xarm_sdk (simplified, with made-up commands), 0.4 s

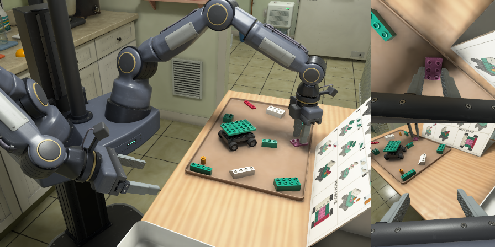R 467 -112 131, 33 80 -50, 92 -38 0, 87. L 579 426 32, 0 0 -100, 85 -53 0, 29. Base. Camera 936 -464 609, -60 62 -51, 72 69 -1
right.set_servo_cartesian([467.0, -112.2, 131.1, -179.6, -59.7, 67.2])
right.set_gripper_position(672)
left.set_servo_cartesian([579.4, 426.5, 32.1, -179.8, -0.1, 57.8])
left.set_gripper_position(226)
base.move(0.0, 0.0, 0.0)

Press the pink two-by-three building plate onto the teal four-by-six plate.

right.set_servo_cartesian([467.0, -112.2, 131.1, -179.8, -59.7, 67.3])
left.set_servo_cartesian([579.4, 426.4, 21.6, -179.9, -0.1, 57.8])
